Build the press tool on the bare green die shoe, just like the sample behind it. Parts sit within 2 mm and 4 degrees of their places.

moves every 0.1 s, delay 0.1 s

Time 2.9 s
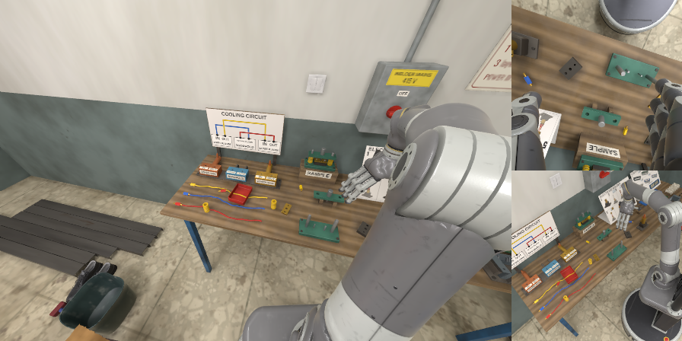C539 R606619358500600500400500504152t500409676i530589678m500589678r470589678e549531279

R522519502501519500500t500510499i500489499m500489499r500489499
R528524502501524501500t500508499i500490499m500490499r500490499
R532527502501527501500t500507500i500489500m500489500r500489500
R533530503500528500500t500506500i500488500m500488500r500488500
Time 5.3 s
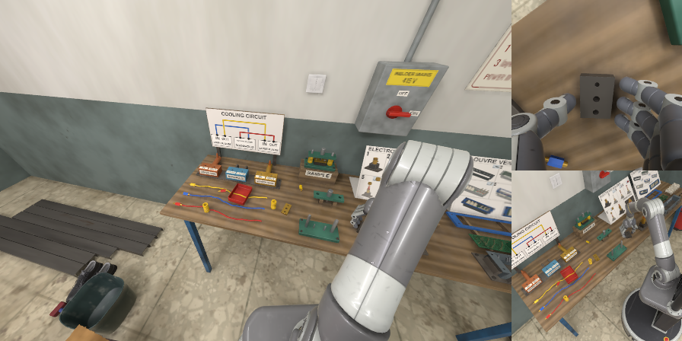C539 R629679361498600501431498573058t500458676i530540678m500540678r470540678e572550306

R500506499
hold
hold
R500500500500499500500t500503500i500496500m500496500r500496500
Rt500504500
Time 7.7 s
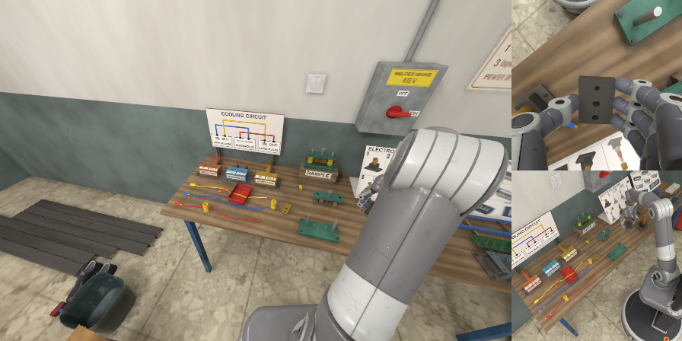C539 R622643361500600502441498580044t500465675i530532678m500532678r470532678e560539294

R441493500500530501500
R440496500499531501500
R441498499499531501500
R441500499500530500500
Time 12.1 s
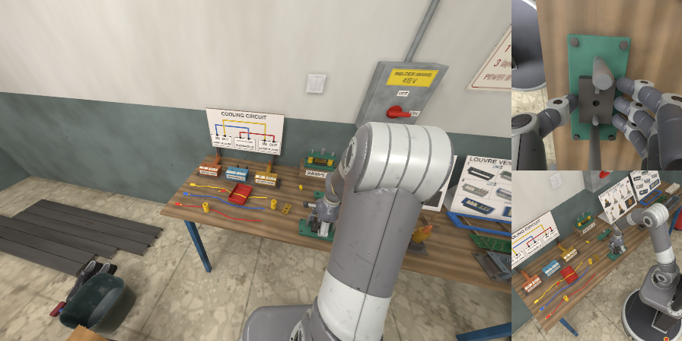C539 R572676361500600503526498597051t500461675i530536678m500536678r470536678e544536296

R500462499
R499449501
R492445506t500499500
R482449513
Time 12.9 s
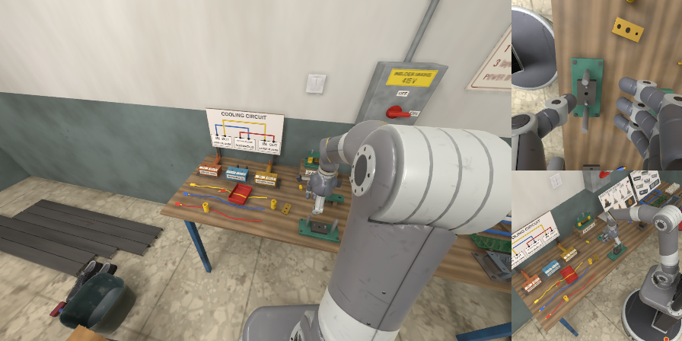C539 R560644371501600505526495597055t500460675i530538678m500538678r470538678e537531282

R451503535503501500500
R451503535503500499500
R453509534502500499500
R457517531502500500500
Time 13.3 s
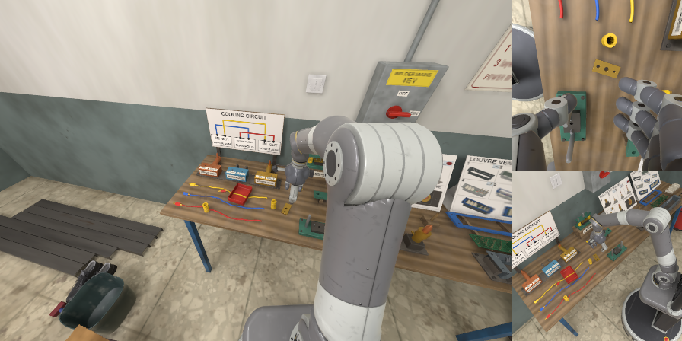C539 R539645387502600506526493596055t500459675i530538678m500538678r470538678e533534293

R467529524
R478537516502500500500
R488535508
R496525502
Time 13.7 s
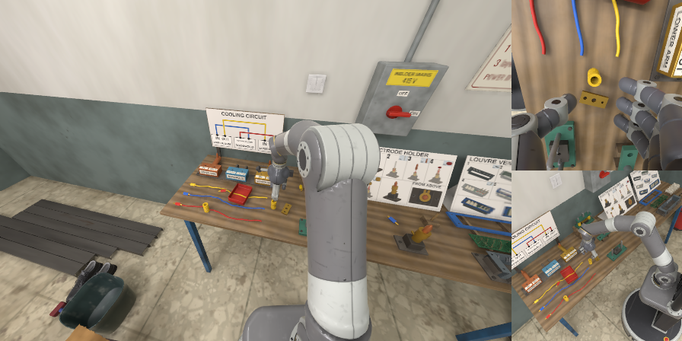C539 R524657398503600508527492596056t500459675i530538678m500538678r470538678e528541306

R500513499
hold
hold
hold
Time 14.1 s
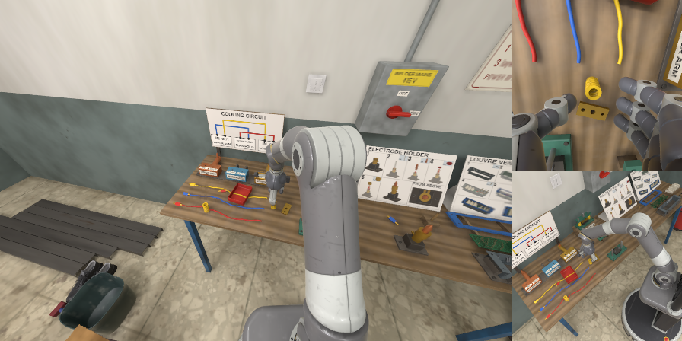C539 R522664399503600508527491596056t500459675i530538678m500538678r470538678e527543309

R501507499t500503500i500496500m500496500r500496500
R500515498501500501500t500504500i500495500
R500520499m500496500r500496500
R500520499t500504500i500495500m500496500r500496500
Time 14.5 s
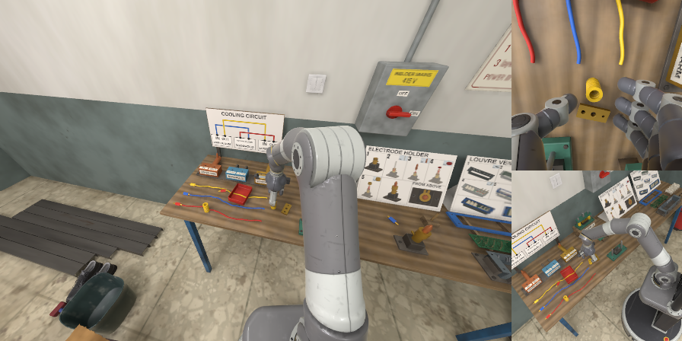C539 R522667398502600509527490596052t500461675i530536678m500536678r470536678e527543310

R500516500t500504500i500496500m500496500r500496500
R500510500m500496500r500496500
Rt500499500i500501500m500501500r500501500
R500501500t500504500i500498500m500498500r500498500
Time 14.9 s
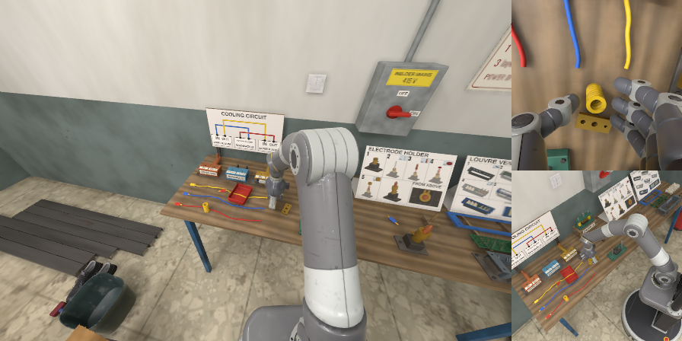C539 R522674398502600509527490596043t500465675i530531678m500532678r470532678e527546313

Rt500502500i500499500
Rt500503500i500498500r500498500
Ri500498500m500498500r500498500
Rt500510500i500490500m500490500r500490500
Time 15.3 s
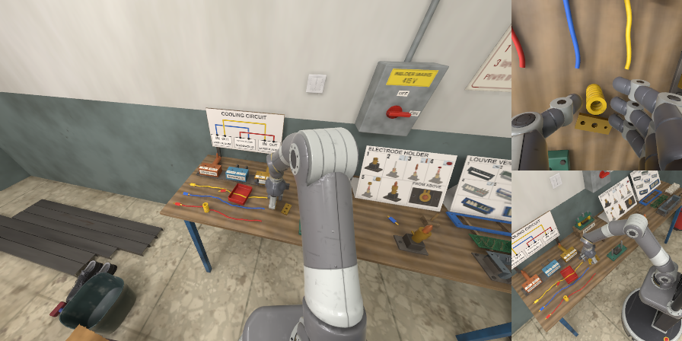C539 R522674398502600510527490596039t500467675i530530678m500530678r470530678e527546313

Rt500510500i500489500m500489500r500489500
Rt500507500i500495500m500494500r500494500
Rt500506498i500498499m500498499r500498499
Rt500513495i500495498m500494497r500496498
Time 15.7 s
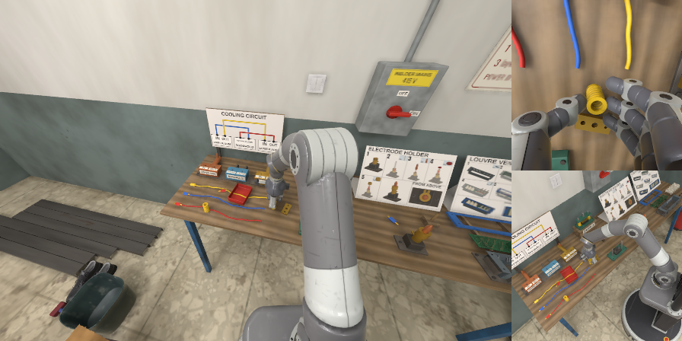C539 R522674398502600510527490596025t500475676i530521678m500523678r470521678e527546313

Rt500520492i500491497m500489496r500491497
Rt500517493m500488496
R500499500t500516494i500493498m500483495r500493498
R500492500t500513495i500495499m500479494r500496499
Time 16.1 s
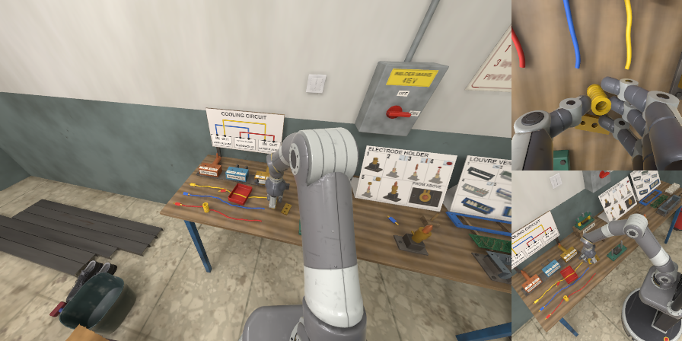C539 R522674398502600510527490596022t500482673i530514675m500527678r470514675e527546313

R500483500t500512496
R500471500t500511496i500499500r500499500
R500460499t500510497m500479494
R502450498t500509497i500501501m500482495r500501501
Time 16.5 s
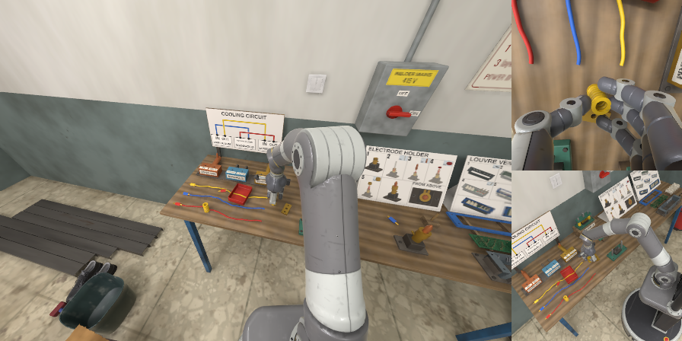C539 R522665398502599510527490596021t500481674i530510674m500526679r470511674e527543310

R505446495t500508497i500502501m500484495
R516451486t500508498i500502501m500486496r500502501
R528461476t500507498i500502501r500502501
R537477467t500506499i500502501r500502501
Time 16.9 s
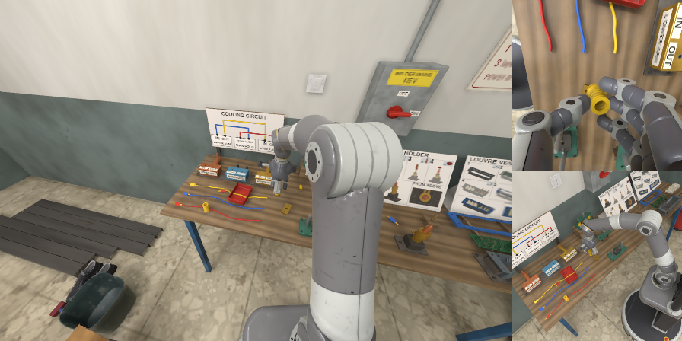C539 R527643394502599510526490596022t500480675i530511675m500526679r470512675e529536298

R542491462
R544498461499499499500t500505499
R543500461i500501501m500488497r500501501
R540504463t500505498i500502501m500489497r500502501
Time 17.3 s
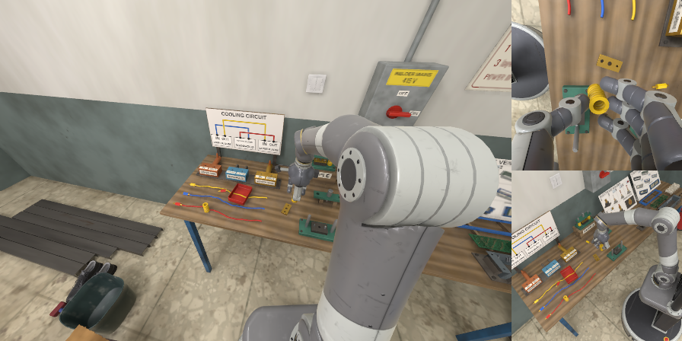C539 R545639377502599510526489596022t500478676i530513676m500524679r470513676e534531282

R536509467499500500500t500504498m500490497
R524514478i500502500r500502500
R512515489t500503499m500491497
R504510496m500490497
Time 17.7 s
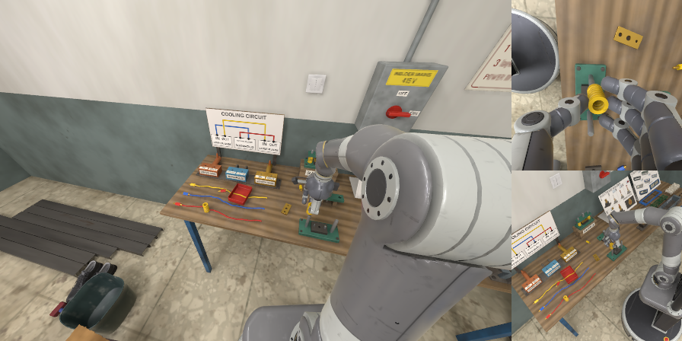C539 R558644365502599510525490596023t500477676i530515677m500523679r470515677e536529273

Rt500506498m500489496
Rt500507498i500499500r500499500
Rt500508498m500489497
R500501501
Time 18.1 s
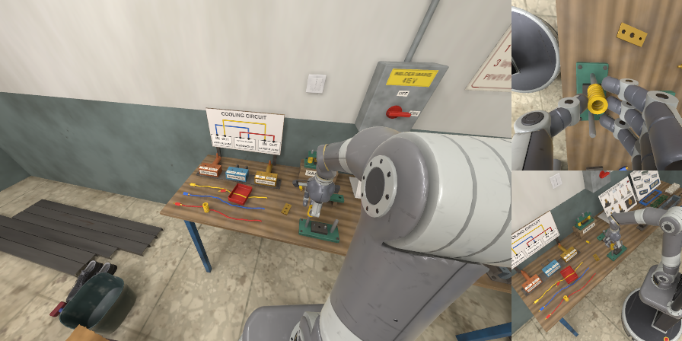C539 R558645364502600510526490596022t500477676i530515677m500523678r470516677e536529273

R500504501500500501500
R501506501t500507498m500490497
R501508500t500506498i500501500m500491497
R500509500t500505498r500501500
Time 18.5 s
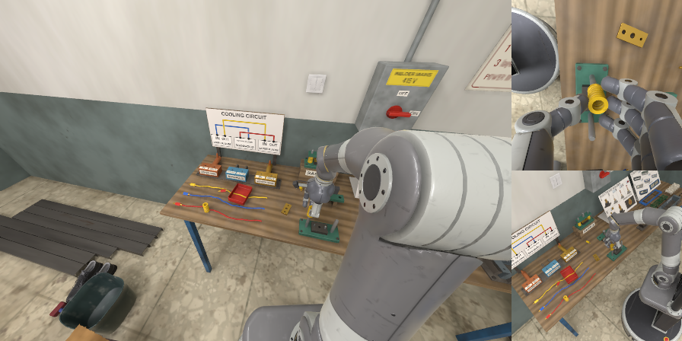C539 R559648364501600509526490596022t500477676i530514677m500523679r470515677e536529275

R500516500t500504498
R500523500t500504499
R500527500m500490497
R500528500t500507498
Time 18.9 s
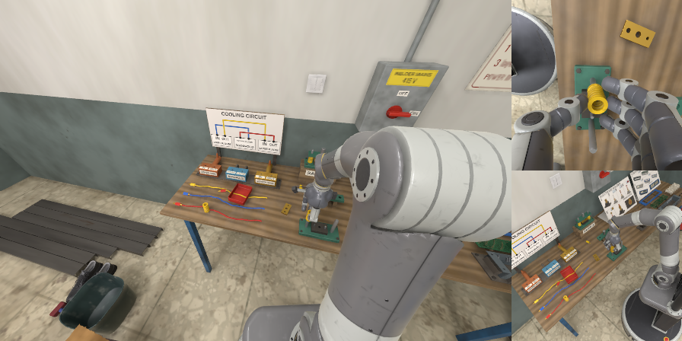C539 R559656364501600509526491596023t500477676i530515677m500523679r470516677e537530279

R500528499i500499500r500499500
R500525500
R500518500
R500511499
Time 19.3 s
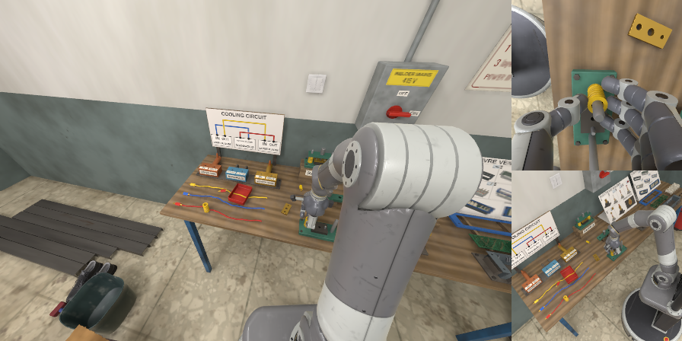C539 R559668364501600509526491596023t500477676i530515677m500523679r470515677e538532287

R500504499t500506498i500501500m500492497r500501500
Rt500505498
hold
Rm500490497
R500501500
Rt500497502i500516505m500500501r500516505
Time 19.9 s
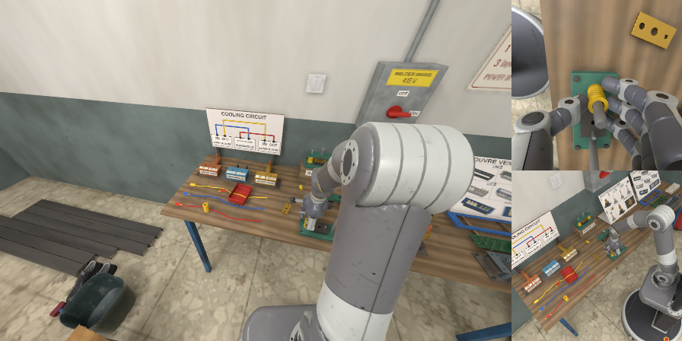C539 R559669364501600510526490596023t500477676i530515677m500523678r470516677e538533288

Rt500471508i500553507m500519505r500553507
Rt500447506i500585494m500547505r500585494
Rt500441500i500588478m500560499r500587478
Rt500455494i500559475r500558475
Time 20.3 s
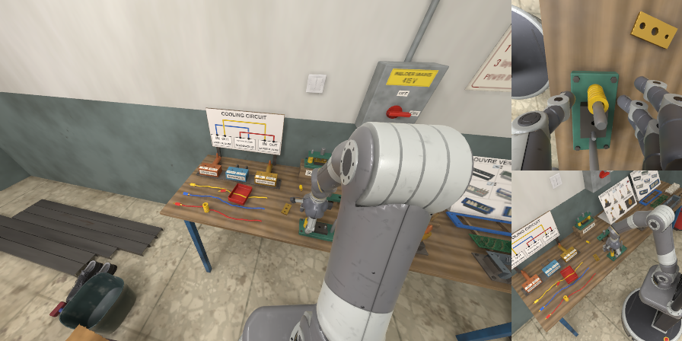C539 R559670364501600510526490596084t500445684i530579682m500553685r470579682e538533289

Rt500472492m500527493r500528483
Rt500488495i500512490r500513490
Rt500493497r500506495
R500498500t500500498m500497499
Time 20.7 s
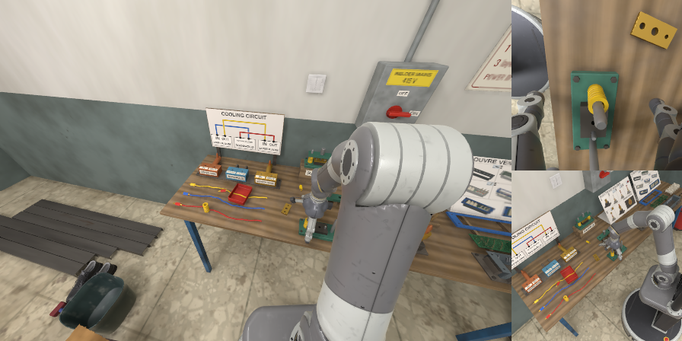C539 R559670364501600510526490596152t500411677i530622659m500589678r470623658e538533289

R500488500t500509499m500488500
R500474500t500510499m500488500
R499458501500498500500t500511499m500488500
R497448504499494500500t500508500m500488500
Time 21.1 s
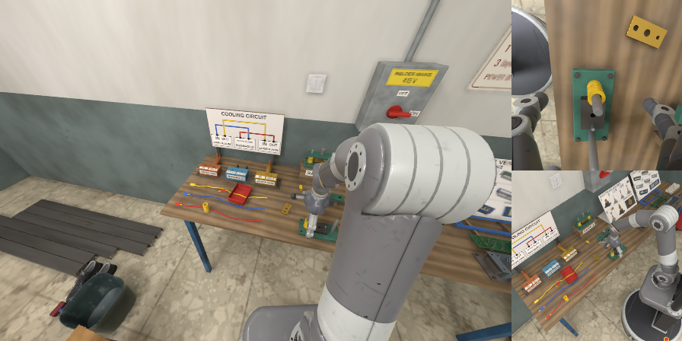C539 R558662364501600510525490596135t500419676i530624657m500578678r470622659e537531285

R491455513499484499500t500507500m500488500
R485469523498473498500t500506500m500488500
R482486529497467498500t500506500m500488500
R482498530497465498500t500507500m500488500
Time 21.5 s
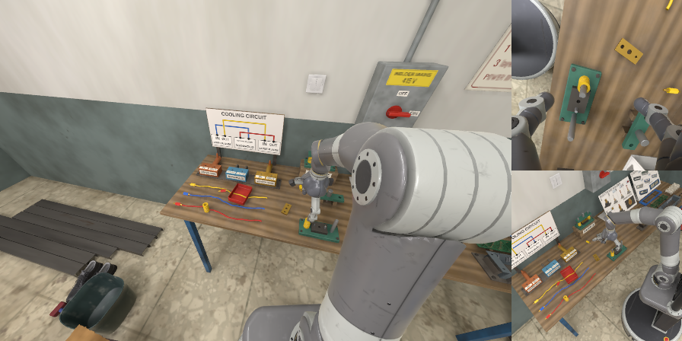C539 R554644372501600509495491600113t500427676i530624657m500563678r470622659e536530278

R481503529498464499500t500508500m500488500
R481504529498464499500t500509499m500488499
R482505529497465499500t500510500m500488494
R482510529497466499500t500510499m500488488
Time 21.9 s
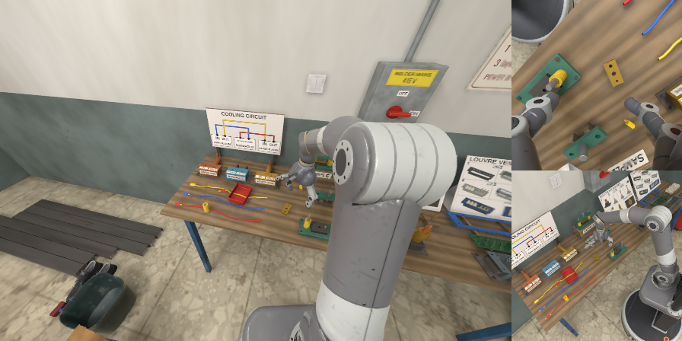C539 R546645385499600504443496582090t500435676i530625657m500549677r470622659e537534291

R484526525498471499500t500510500m500487484
R488541518499478499500t500510500m500490488
R493548510499487500500t500510499m500496493
R497547504500495500500t500512492m500498498e497515523
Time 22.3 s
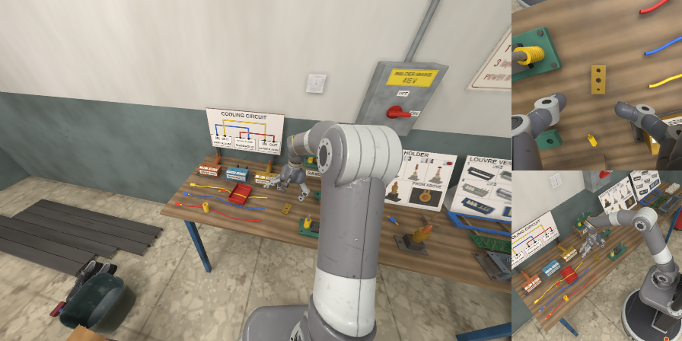C539 R540659394500600499416500554063t500446676i530625657m500533661r470622659e537541306

R500539500t500512488
R500528499t500512484
R501514499t500510490m500498499
R501504500t500506500i500496504m500490497r500500499
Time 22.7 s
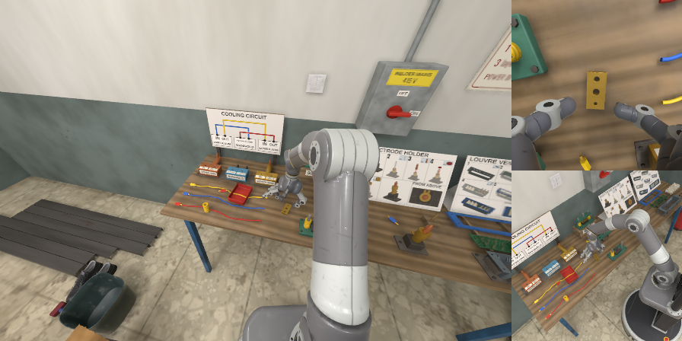C539 R540674395500600499414501552047t500462663i530625657m500532660r470622659e537547315

Rt500498502i500501500m500501500r500503497
Rt500499498m500502501r500503497
R500501500t500501496i500501499
R500508500i500501499r500505496
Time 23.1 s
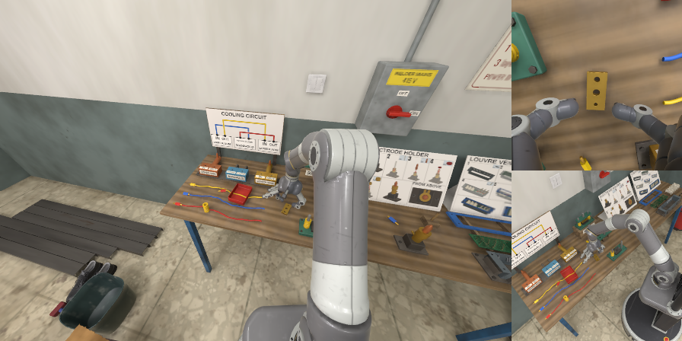C539 R540674395500600500415500552043t500464660i530624658m500531660r470620661e537547315

R500517500m500501500
R500523500
R500523500501499500500
R500519499
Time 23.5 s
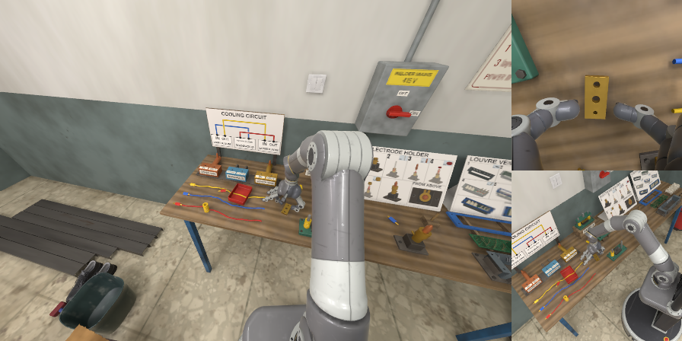C539 R540682395500600500414500552043t500466658i530623658m500532660r470625657e537549318

R500512500
R500506500
hold
hold
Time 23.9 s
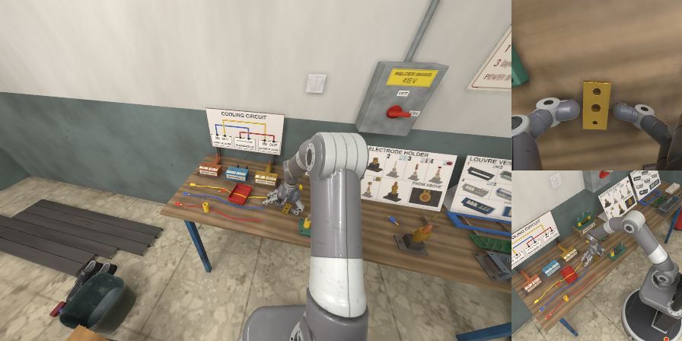C539 R540686395500600500414500551042t500466658i530623658m500532660r470625657e538551321

Rt500506500m500495500
hold
hold
Rt500504500m500495500
hold
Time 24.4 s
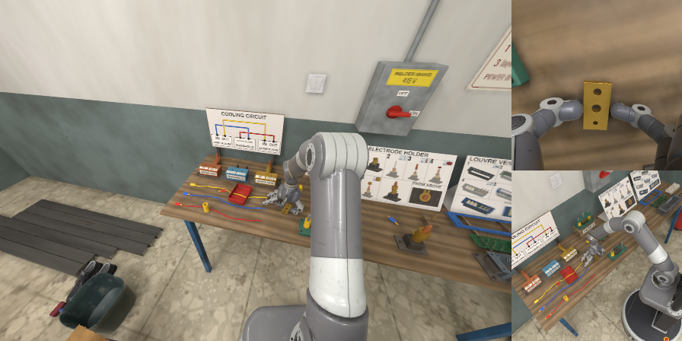C539 R540686395500600500414500551034t500470658i530623658m500528660r470625657e537551321

Rt500498500m500496500
Rt500500499i500501499m500497499r500499501
Rt500506497i500498502m500488495r500496504
Rt500512495i500494505m500481491r500493506
Rt500513494i500491507m500480489r500491507
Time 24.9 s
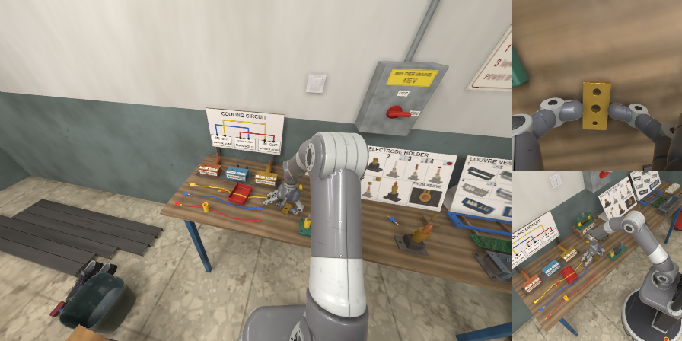C539 R540686395500600500414500551029t500471657i530622659m500524659r470624657e538551321

Rt500513495i500491507m500481491r500490508
Ri500493506m500483492
R501499499m500482492r500495504
R501494499i500496503
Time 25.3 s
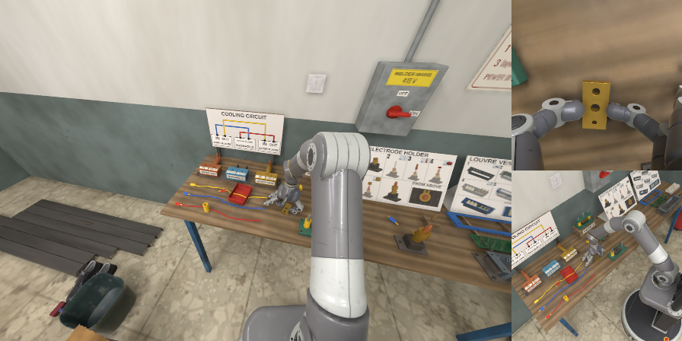C539 R539686395499600501414498551026t500473658i530614666m500522659r470614666e538551320

R501486500
R500477500t500513493i500496503m500481490r500497502
R500465500t500514493i500498501m500480490
R500451500t500516492i500498501m500478489
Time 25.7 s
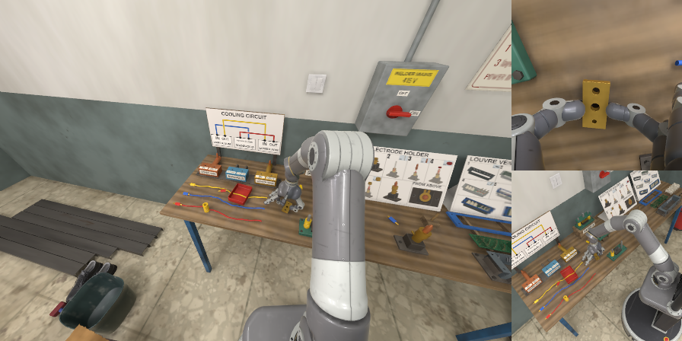C539 R540680395500600501414499551026t500473658i530611669m500522660r470610669e538549317

R501442499499498500500m500477488r500498501
R503440497499495500500
R508448493499488500500r500497502
R514462486499478500500i500504497r500496502
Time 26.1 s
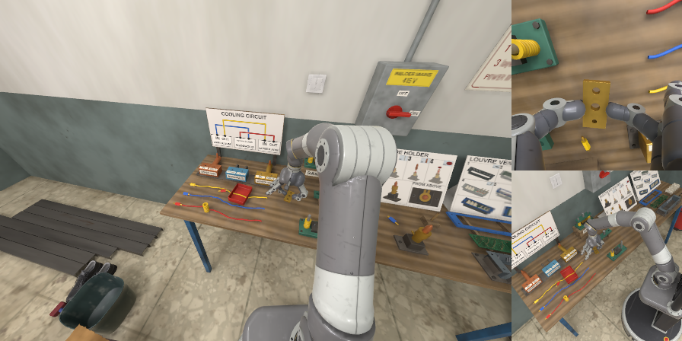C539 R540657394500600501412499548025t500473659i530604673m500522660r470607670e537541306

R519478481499471500500
R521491480499468500500
R521498480500468500500t500516491r500496502
R521500480500468500500
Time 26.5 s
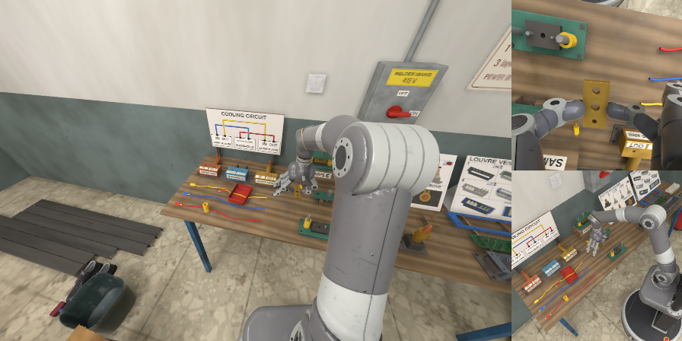C539 R547646387500600500400500509025t500473659i530602674m500522660r470603673e540536297

R521500479500468500500r500495502
R520500480500468500500
R520499480499468499500r500497501
R520499479499468499500r500496501
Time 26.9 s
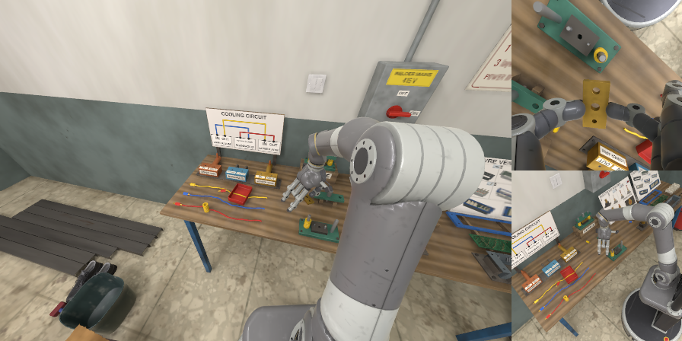C539 R556646377499600501408500461025t500473659i530602674m500522660r470598675e543533289

R516499484500474500500
R510500491500486500500
R505500496499493500500
R503499497499495500500
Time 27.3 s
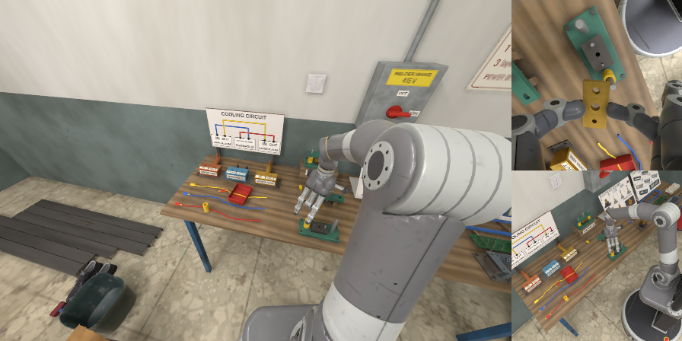C539 R563646371500600500429500430025t500473659i530602674m500522660r470594676e544532284

R503499497500495500500
R503499497500495499500
R503500497500496499500
R503501496500495500500e507500497
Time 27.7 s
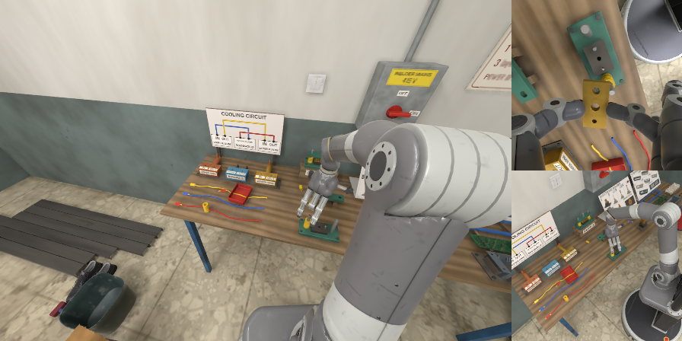C539 R564646369500600500435500424025t500473659i530602674m500522660r470594676e544532284

R503500496500495501500e514500495
R504500496500495500500e516501495
R503500497500495500500e517501495
R503500497500495500500e518502495
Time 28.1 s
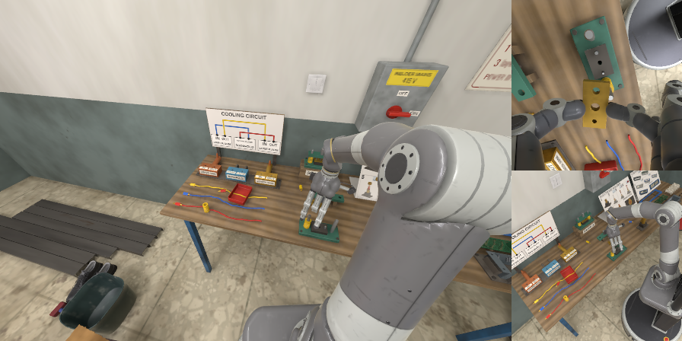C539 R566646368500600500441500419025t500473659i530602674m500522660r470594676e549532282

R504499497500495500500e519503493
R504501496500494500500e523504493
R505502495500492500500e528505492
R506502494500492501500e530507492
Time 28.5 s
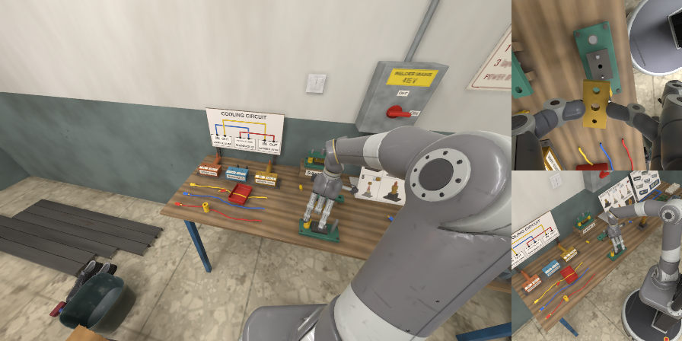C539 R567646366500600500448500415025t500473659i530602674m500522660r470594676e558533278

R505502494500492501500e529508492
R504503495500491500500e530510493
R505503495500491500500e531512493
R506503495500492500500e533514492
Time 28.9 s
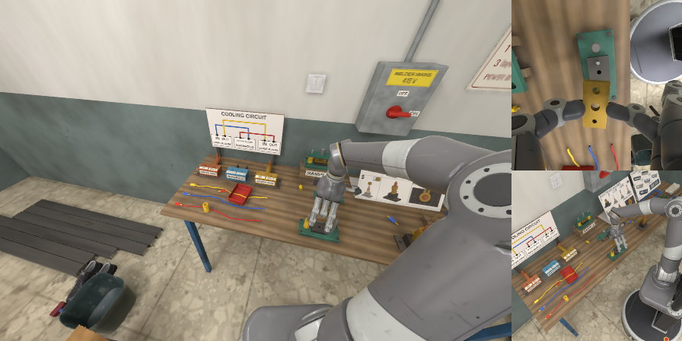C539 R570648364500600500460500408025t500473659i530602674m500522660r470594676e570536274

R506511495500492500500e536518496
R505527495500492500500e531519503
R504538496500494500500e522516510
R501540498
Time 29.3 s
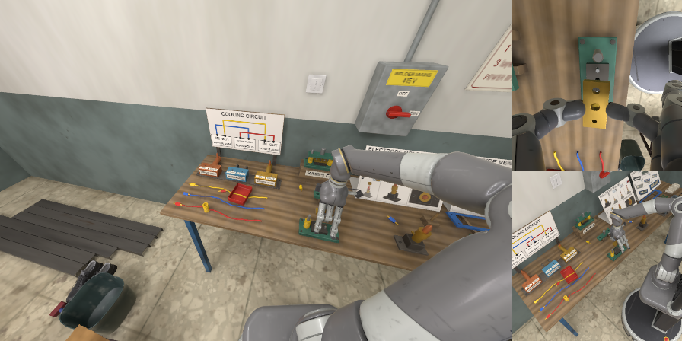C539 R572654361500600500472500404025t500473659i530602674m500522660r470594676e585543273

R499535499
R499527500
R500517500
hold
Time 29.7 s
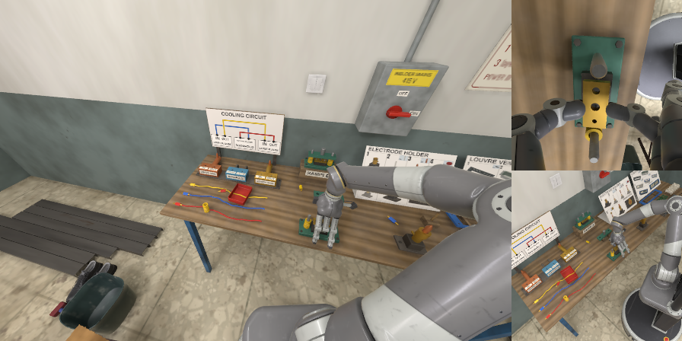C539 R572670361500600500474500404025t500473659i530602674m500522660r470594676e591549279

hold
hold
hold
R500501500502499499500
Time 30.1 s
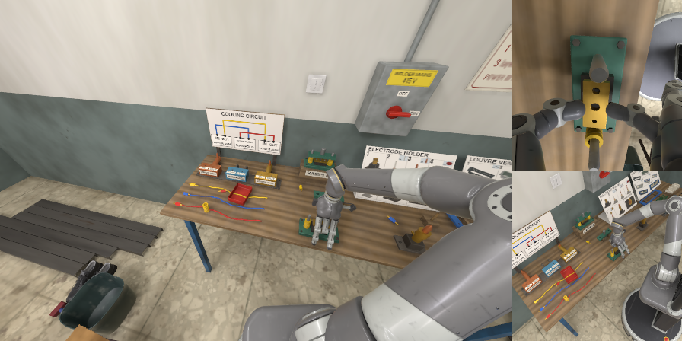C539 R573671361500600500474500404025t500473659i530602674m500522660r470594676e591550279

R499502499505499499500
R499503498506500499500
R500504498504500499500i500506496m500478489
R500504500502500499500
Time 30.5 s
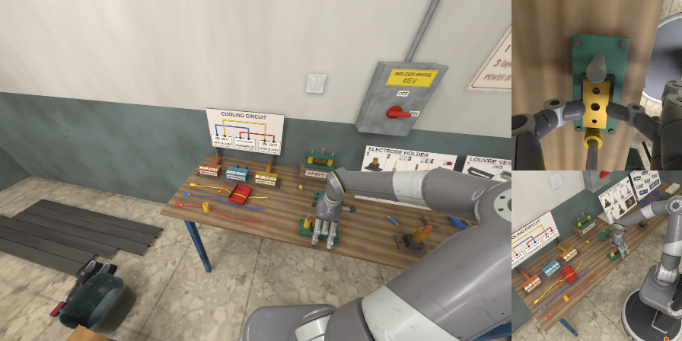C539 R572673361501600506474506404025t500473659i530602674m500522660r470594676e590548277

R500504500
R500504500
R500505500
R500505500
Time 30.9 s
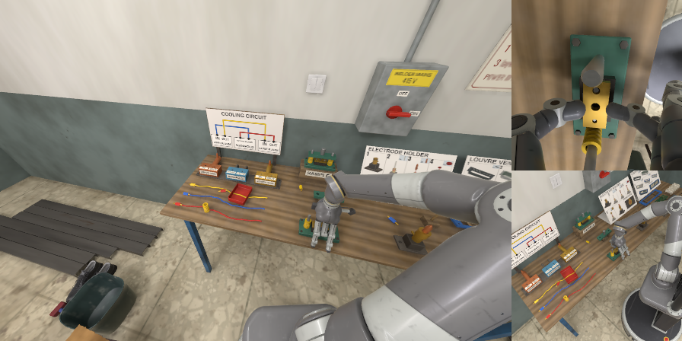C539 R572675361502600507474508404025t500473659i530603674m500522660r470594676e590548277

R500504500
R500503500
hold
hold
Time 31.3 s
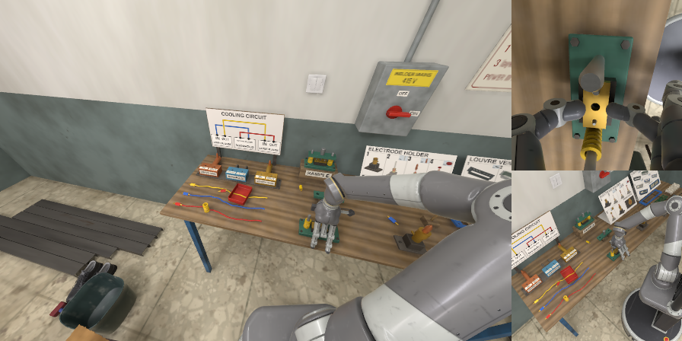C539 R572677361502600507474508404025t500473659i530603674m500522660r470594676e591549279

R500500500
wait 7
Rt500512494i500504498m500484493
Rt500504498i500501499m500495498
Rt500499500i500499500m500501500
Rt500497500i500499501m500502500
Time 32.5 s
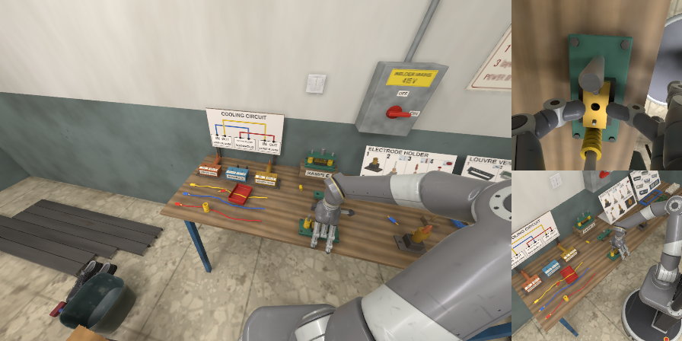C539 R572677361502600507474507404026t500473659i530604673m500522660r470594676e591549279

Rt500496500i500496502m500504500
Rt500495500i500498501m500505500r500502499
Ri500512492m500506500r500516492
Ri500516489m500504500r500520489
